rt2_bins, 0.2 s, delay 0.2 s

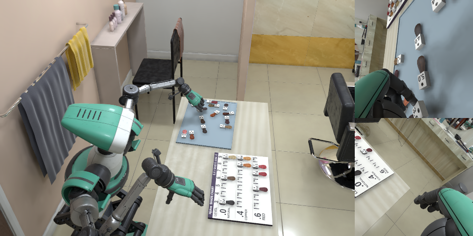R 501 -206 1171, 1 1 -100, 92 38 1, 96, tips 15 -12 123, 21 106 124, 4 106 125, -13 107 122, -28 104 102. L 331 747 880, 32 38 -87, -76 65 0, 12, tips 15 -28 124, 16 -65 125, 6 -44 73, -10 -40 65, -21 -39 58. Base. Camera 735 -1010 2191, -24 76 -61, 96 28 -2

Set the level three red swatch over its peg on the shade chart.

0 128 128 128 128 128 128 0 128 128 128 128 128 128 128 128 128 128 128 128 128 128 128 130 124 131 128 128 127 255 128 127 128 128 129 128 128 128 127 128 128 127 128 128 127 128 128 128
